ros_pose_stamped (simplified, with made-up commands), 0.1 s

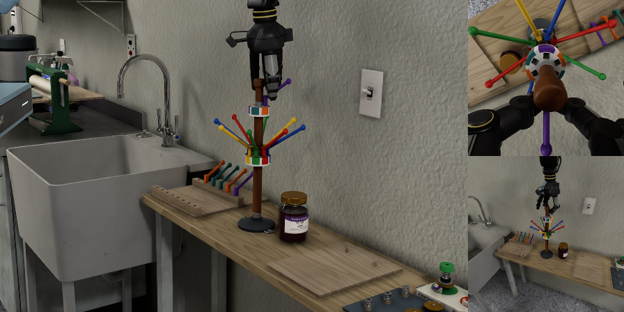R 791 164 368, 12 6 -99, -1 100 6, 1, tips 0 -13 175, 30 100 175, 0 12 177, -30 103 173. Camera 579 -1423 612, 7 96 -25, 100 -7 1
pose: {position: {x: 0.7910, y: 0.1639, z: 0.3685}, orientation: {x: -0.005, y: 0.998, z: 0.032, w: 0.062}}
gripper: {position: 0.0010}
thumb: {thumb_x: 0.0000, thumb_y: -0.0127, thumb_z: 0.1745}
index: {index_x: 0.0303, index_y: 0.0998, index_z: 0.1747}
middle: {middle_x: 0.0000, middle_y: 0.0117, middle_z: 0.1771}
ring: {ring_x: -0.0303, ring_y: 0.1030, ring_z: 0.1734}

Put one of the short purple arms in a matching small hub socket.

pose: {position: {x: 0.7901, y: 0.1637, z: 0.3653}, orientation: {x: -0.005, y: 0.998, z: 0.032, w: 0.061}}
gripper: {position: 0.0000}
thumb: {thumb_x: 0.0000, thumb_y: 0.0120, thumb_z: 0.1618}
index: {index_x: 0.0303, index_y: 0.0995, index_z: 0.1749}
middle: {middle_x: 0.0000, middle_y: -0.0273, middle_z: 0.1531}
ring: {ring_x: -0.0303, ring_y: 0.1081, ring_z: 0.1699}
